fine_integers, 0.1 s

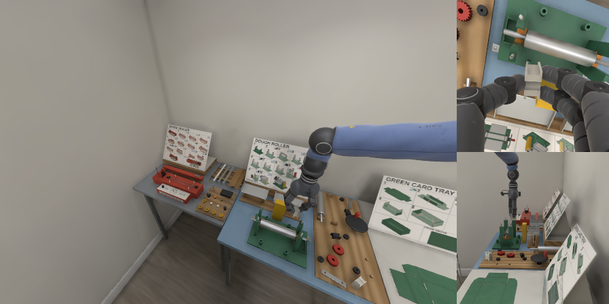R 664 -69 222, -1 1 -100, -25 97 1, 15, tips 0 -20 176, 15 18 178, -15 18 178. Base. Camera 138 32 827, 75 35 -56, 42 -91 0
66378,-6919,22179,3917,-31101,-156,1513,0,-1976,17603,1517,1804,17769,-1517,1770,17792,0,0,0

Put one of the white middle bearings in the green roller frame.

64855,-1802,22237,2753,-31218,-249,47,0,-188,16817,1517,311,17175,-1517,334,17192,0,-2,3
